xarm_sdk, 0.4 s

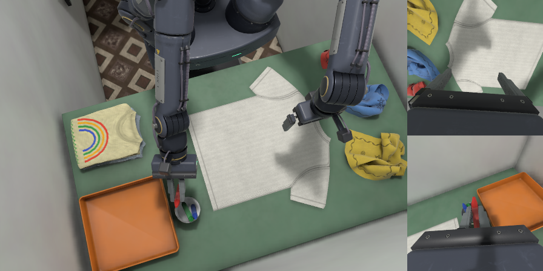R 590 -255 161, 73 -19 -66, -29 -95 -5, 15. L 496 144 193, 0 0 -100, 0 -100 0, 110. Base. Camera 653 -196 984, -24 7 -97, 29 96 0
right.set_servo_cartesian([589.8, -254.7, 160.9, -175.7, -48.8, -20.3])
right.set_gripper_position(115)
left.set_servo_cartesian([496.1, 143.7, 193.3, 180.0, 0.1, 0.0])
left.set_gripper_position(850)
base.move(0.0, 0.0, 0.0)

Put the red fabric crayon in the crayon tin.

right.set_servo_cartesian([612.9, -260.6, 163.4, -176.6, -61.3, -9.1])
right.set_gripper_position(74)
left.set_servo_cartesian([496.1, 143.9, 193.3, 180.0, 0.1, 0.0])
base.move(0.2, -0.2, 0.0)
